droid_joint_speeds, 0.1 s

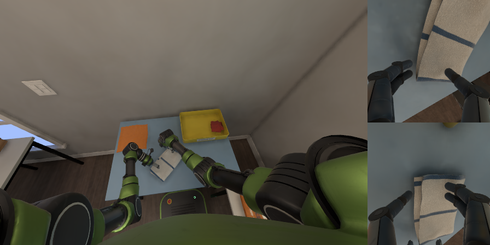R joints -34 19 58 10 -53 156, 493 58 837, -14 -20 -97, -58 -78 25, 63, tips 0 -41 146, 12 40 147, -12 40 147. L joints 10 -1 78 41 -112 51, 376 180 837, -10 -21 -97, -52 -82 23, 64, tips 0 41 145, 12 -40 147, -12 -40 147. Torso joints 785. Base. Head -8 56. Camera 105 -7 1779, 55 -8 -83, -14 -99 0

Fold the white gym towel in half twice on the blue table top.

[0.00, 0.00, 0.00, 0.00, 0.00, 0.00, 0.49, 0.000, 0.000, 0.000, 0.000, 0.000, 0.000, 0.000, 0.000, 0.000, 0.00, 0.00, 0.00, 0.00, 0.00, 0.00, 0.49, 0.000, 0.000, 0.000, 0.000, 0.000, 0.000, 0.000, 0.000, 0.000, 0.000, 0.000, 0.000, 0.00, 0.00, 0.00]
